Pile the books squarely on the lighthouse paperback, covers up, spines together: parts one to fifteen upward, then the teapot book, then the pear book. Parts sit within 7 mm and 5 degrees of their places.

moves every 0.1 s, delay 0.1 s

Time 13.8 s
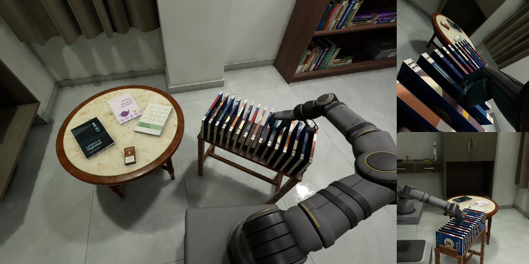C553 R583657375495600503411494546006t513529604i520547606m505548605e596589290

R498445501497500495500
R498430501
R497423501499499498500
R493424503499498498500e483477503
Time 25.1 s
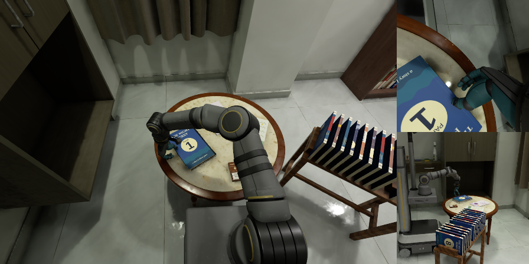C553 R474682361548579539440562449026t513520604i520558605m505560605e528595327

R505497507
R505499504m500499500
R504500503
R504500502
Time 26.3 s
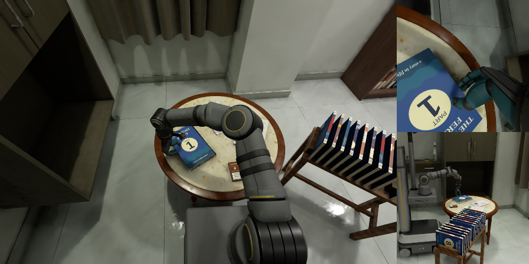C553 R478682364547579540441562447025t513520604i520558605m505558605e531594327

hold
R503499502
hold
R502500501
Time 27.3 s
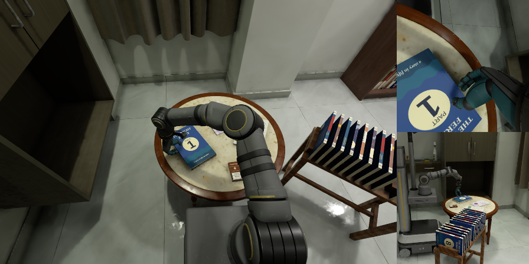C553 R478681364547579540441562447024t513521604i520558605m505557605e531594327

R496455494499502501500t500508498i500495499m500496499e507479495
R514449506497506503500t500500501i500498500m500499500e521477495
R533455516494512505500t500501500i500499500m500499500
R549468524491516508500t501509498i499496499m500496499
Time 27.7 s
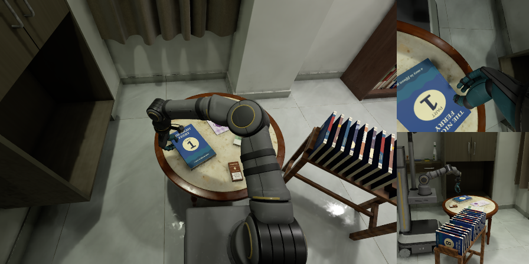C553 R480666364547581535437559449016t513526604i520554605m505555605e536587325

R558480527489519509500t500498501i500501501m500500501
R562488528489520511500i500502501
R563490526490520512500
R563489524492520513500t500497500e547508493
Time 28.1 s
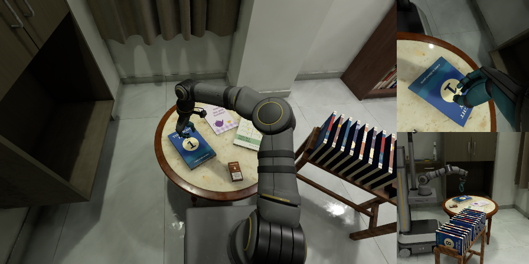C553 R499660372542590514420544459017t513525605i520555605m505554605e551587324

R564488522493520513500
R565487520495520514500
R566486517496519515500
R566485515498519516500
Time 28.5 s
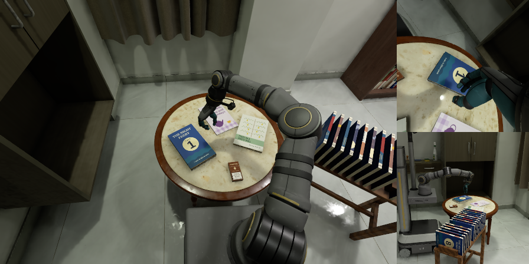C553 R518657378530595501408529475018t513524604i520555606m505555605e563589322

R567484513499519516500
R569482510501519516500e541509475
R570481507502519516500
R571480505504519516500
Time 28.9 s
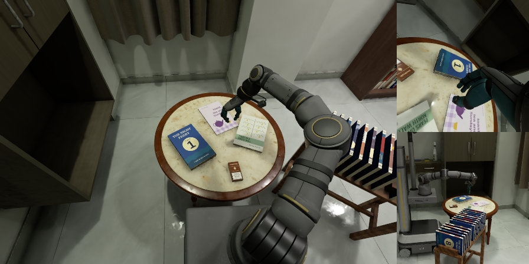C553 R543651382508600496400508499018t513524604i520555606m505555605e581592312

R568480503505519515500
R557483502505515513500
R542487501504511509500
R524493501502506505500
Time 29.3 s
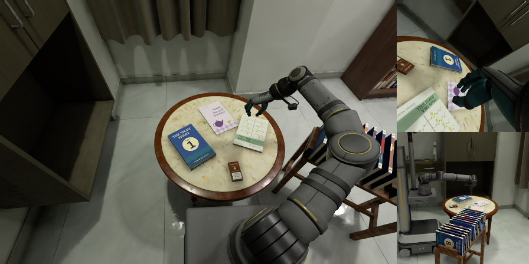C553 R563645384492600501402492518018t513524604i520555606m505555605e590594304

hold
hold
hold
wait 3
R499500500
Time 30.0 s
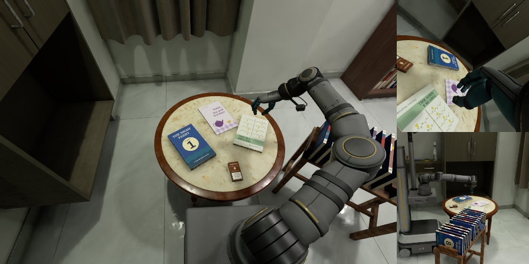C553 R565644384490599502403490520018t513524604i520555606m505555605e590594303

hold
R499501500
hold
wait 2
B500499499
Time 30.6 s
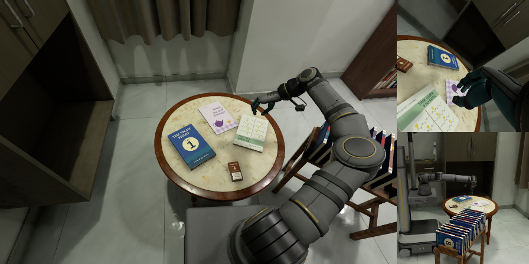C553 R565644384490599502403490520018t513524604i520555606m505555605e590594303

B501494491
R500499500 B503484477
B506472460
B507462445
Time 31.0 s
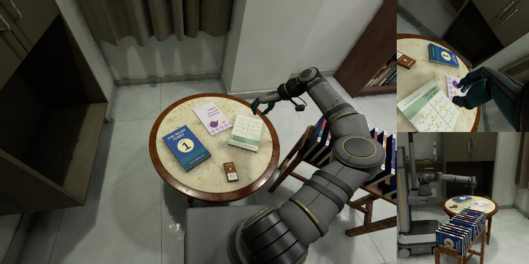C553 R565644384490600502403490520018t513524604i520555606m505555605e589594303

B508455435
B508451429
B508450428
B507453432
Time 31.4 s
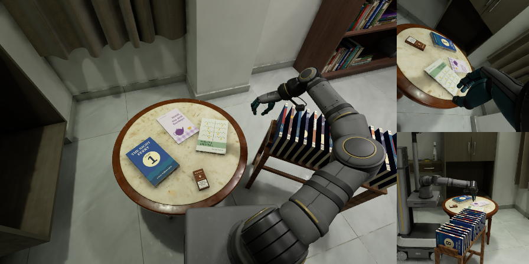C553 R565644384490599502403490520018t513524604i520555606m505555605e586594303

B506459441
B505468454
B504479470
B502491486
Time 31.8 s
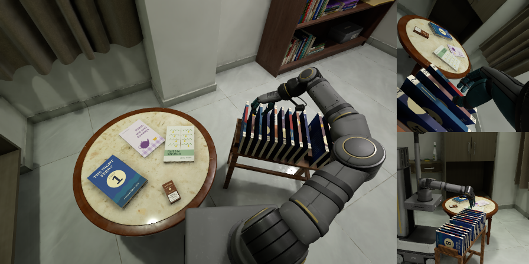C553 R565644384490599502403490520018t513524604i520555606m505555605e588594303

hold
hold
hold
hold
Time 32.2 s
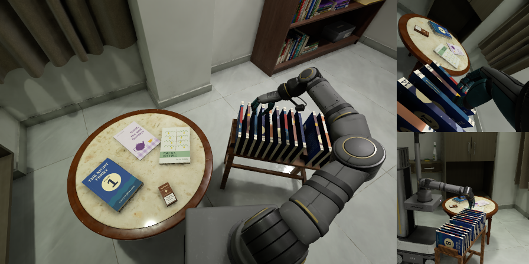C553 R565644384490599502403490520018t513524604i520555606m505555605e590594303

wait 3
R499506501
R499512502
R498522503500499500500
R498527503
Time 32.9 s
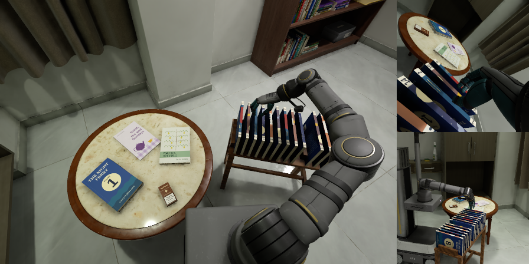C553 R565647384490599502403490520018t513524604i520555606m505555605e590596303

R498526502
R499520501
R501513500
R502507500
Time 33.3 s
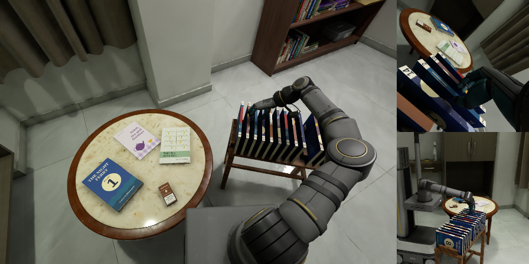C553 R564655385490599502402490519018t513524604i520555606m505555605e590599305

R504503500
R505501499
hold
R502501499
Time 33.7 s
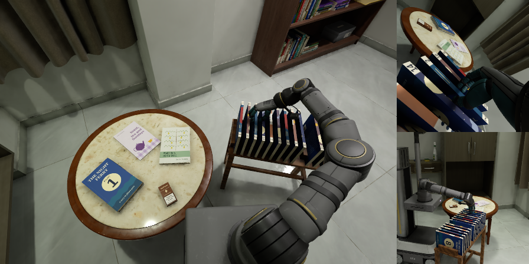C553 R566656384490599502402490520018t513524604i520555606m505555605e590600304

R501503500
R500505500
R500506501
R500507500
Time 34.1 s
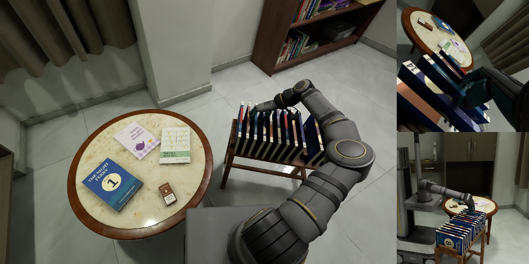C553 R566657384490599502402490520018t513524604i520555606m505555605e591600305

R500505500
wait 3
Rt500499501
hold
R501500500t499498501
hold
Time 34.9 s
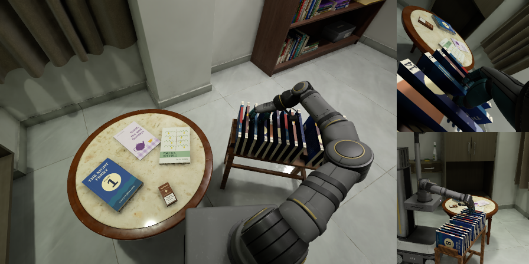C553 R566659384490599502402490520018t513525605i520555606m505555605e591601305

Rt500499500
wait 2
R500500500t500506500i500494500m500495500
R499500500500500499500
R498500500t500506500i500494500m500494500
Rt500506500i500494500m500494500
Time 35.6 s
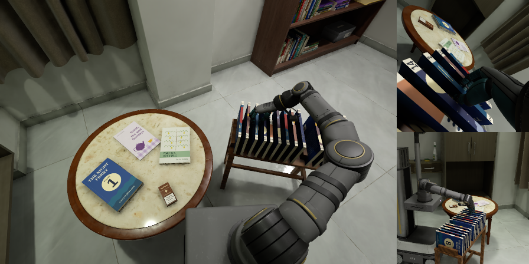C553 R566659384491600502402491520009t513529605i520550606m505550606e591601305

R498500501499500499500t500505498i500497499m500498499
Rt501514495i499494497m500495497
R499500501500500498500t502522491i498491496m499492495
R499499500t503523490i498489496m499490495
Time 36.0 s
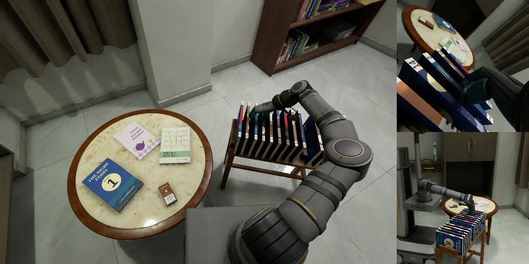C553 R565659385492600501402492520006t513531605i520549605m505549605e590600305

R499498500500500499500i498488495
R499495500
R499488500499500498500m500489495
R498478500499500495500
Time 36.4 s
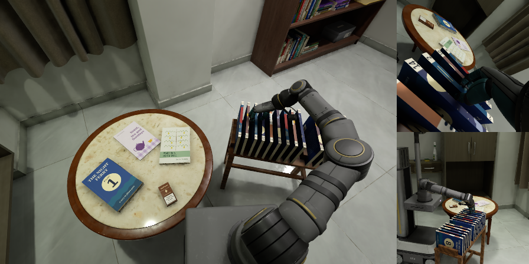C553 R565658385493600501402493520006t513531605i521549605m505549605e590599305

R498460500499500494500
R498443500499500495500
R498429501499500497500e489471499
R498424501e487474501
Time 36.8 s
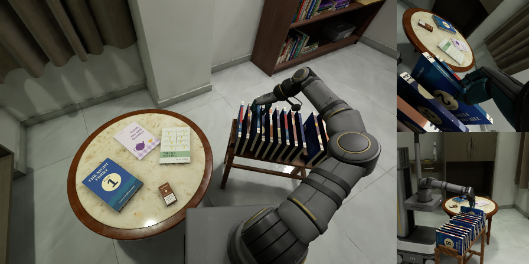C553 R565641385499600500402499520006t513531605i521548605m507549605e587590305

R493426502500498497500
R488434503499497495500
R477452506499494491500
R469470509499492488500
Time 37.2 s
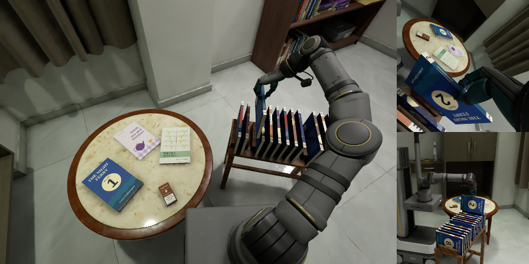C553 R561619386505600500402505517006t513531605i521548605m507549605e580582308

R463485510499490485500
R460493509498490484500
R459498508499490483500
R457502507499490482500
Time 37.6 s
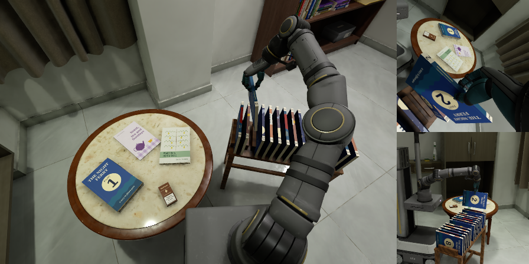C553 R549615389523597499403523505006t513531605i521548605m507549605e568579315

R454506506500490480500
R451510504501490478500
R447513500502489476500
R445516496503489474500
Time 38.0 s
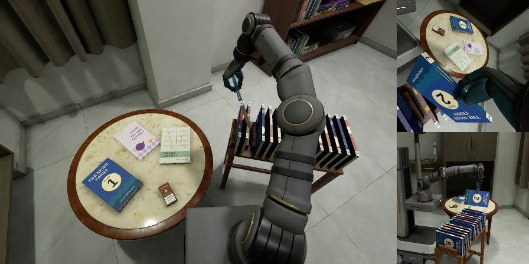C553 R534618391546589504411546494006t513531605i521548605m507549605e555578319

R442518491503489473500e458498505
R442520486505489473500e459498504
R441521480506488473500e459499501
R441523475507488473500t504523490i497489496e458500499
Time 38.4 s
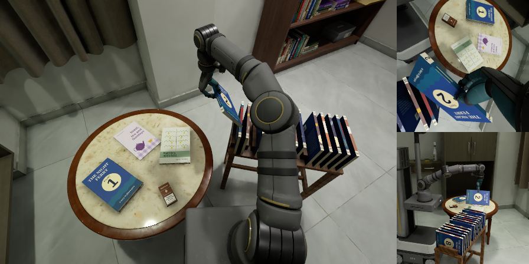C553 R515624387570569515432572486006t513530605i521548605m507549605e541577320

R441526470507487474500
R442530466508486475500
R443535462509485477500
R445540459509485478500
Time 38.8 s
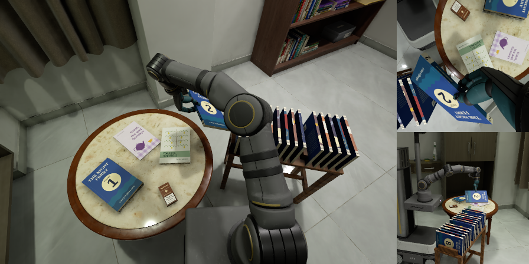C553 R498632378583547531456588484006t514530605i521548605m507549605e529577320

R450544459509485481500
R455544461508486483500
R466536469507488488500
R476526478505492491500
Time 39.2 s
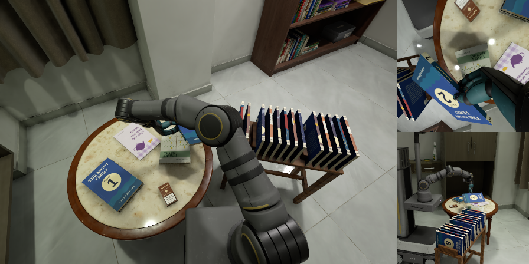C553 R481646366584523549480597489006t514530605i521548605m507548605e514582317

R488513488
R495506494501498498500
hold
hold
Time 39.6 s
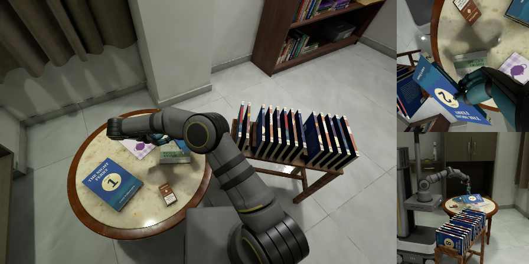C553 R476651361582517554486599491006t514530605i521548605m507548605e507586315

hold
hold
hold
R501498500
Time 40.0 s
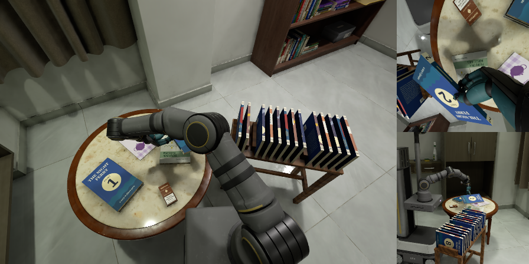C553 R476651361582517554486599491006t514530605i521548605m507548605e507586315

hold
hold
hold
B500501501
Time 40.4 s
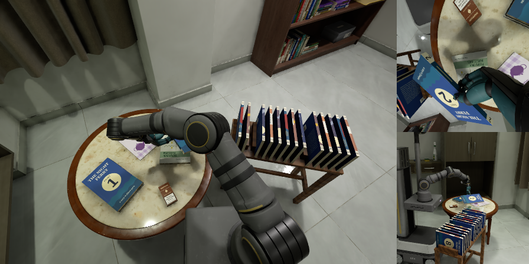C553 R476650361582517554486599491006t514530605i521548605m507548605e507586315

B499506509
B496515523
R500499500 B493526540
B490535554
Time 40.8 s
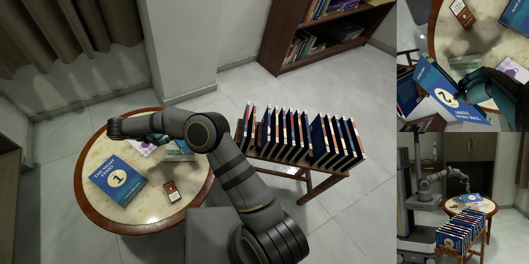C553 R476651361582517554486599491006t514530605i521548605m507548605e509586316

B488542565
B486545571
B486546573
B487543569
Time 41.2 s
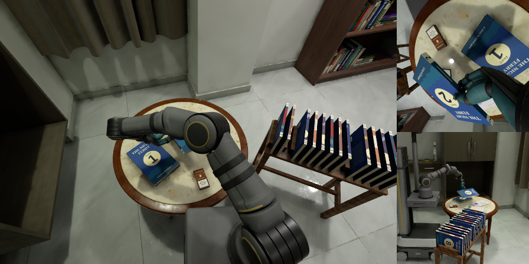C553 R476650361582517554486599491006t514530605i521548605m507548605e511586317

B489538560
B491530547
B494520532
B497510516
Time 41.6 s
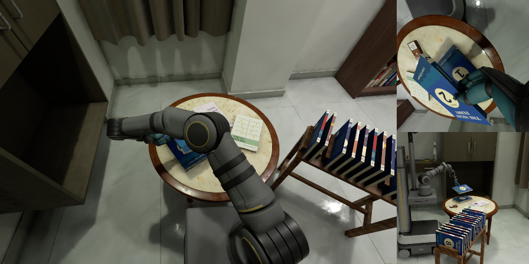C553 R476650362582517554486599491006t514530605i521548605m507548605e508586316

hold
hold
hold
hold
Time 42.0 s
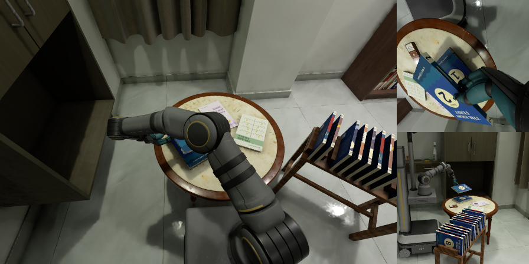C553 R476650361582517554486599491006t514530605i521548605m507548605e507586315

hold
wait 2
R501507500
R502516501
R503532501
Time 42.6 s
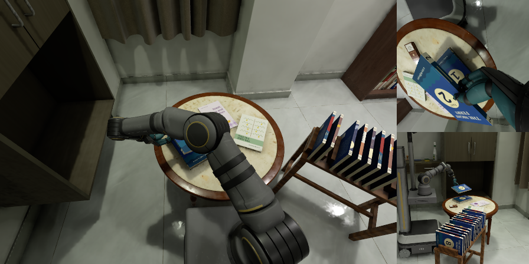C553 R476652361582517554486599491006t514530605i521548605m507548605e507586316

R503544502
R503550501499500499500
R502547501499500500500
R501539500497500504500
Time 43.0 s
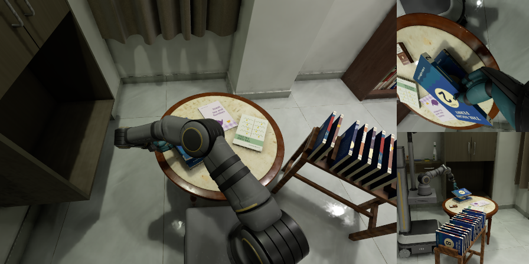C553 R477668362583517554486599490006t514530605i521548605m507548605e504596317

R500530499495500509500
R499524499491500515500e518503512
R499521499489500518500
R500517500490500516500
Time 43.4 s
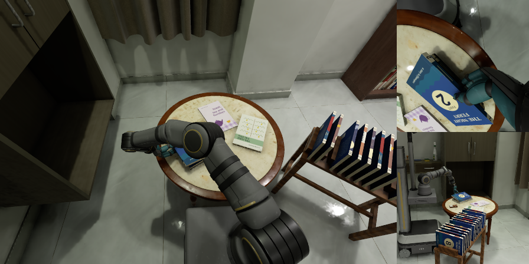C553 R477677362580529552476596484006t514531605i521549606m507549605e505598319

R500512500492500513500
R500507500495500508500
Rt502521491i496486494m498487493
hold
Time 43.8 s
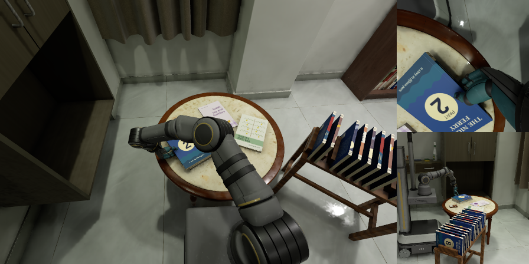C553 R476682362575544549463590476006t514532604i522551606m507551607e512598322

hold
Rt502515494i498489496m498490495
R500501500t501505498i499496499m499496498
Rt500499500i500501500m500501500
Rt500499500i500501500
R500501500t500499500i500502500m501502500
R499501499t500499500i500503500m500503500
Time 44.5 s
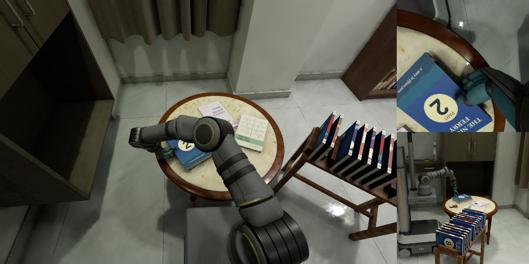C553 R476682361575545549462589475011t514529604i521552606m507552607e512598322

R496501497500499500500t500495500i500505500m500506500
R493500495500497500500t500491500i500506499m499507499
R491498493500495500500t499491499m499504498
R490495492500492500500t499495500i499502500
